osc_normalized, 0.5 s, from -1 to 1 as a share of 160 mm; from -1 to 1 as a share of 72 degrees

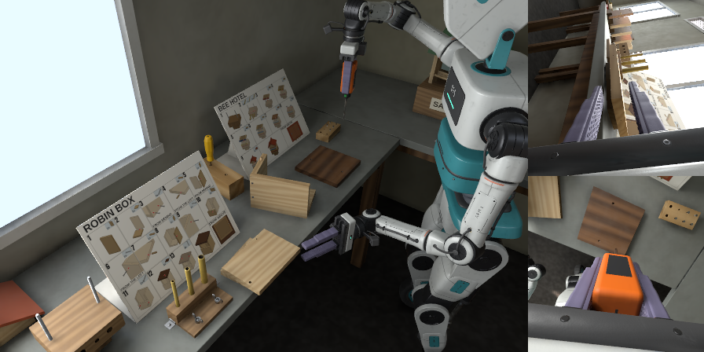R 438 -203 336, 0 0 -100, -23 -97 0, 42. L 521 294 28, 76 64 0, 0 0 100, 40. Base. Camera 492 1179 985, 14 -78 -61, -99 -17 -1

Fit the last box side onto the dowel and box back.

[0.000, 0.000, 0.000, 0.000, 0.000, 0.000, 0.50, 0.270, 0.225, -0.002, 0.004, -0.003, 0.000, 0.46, 0.000, 0.000, 0.000]
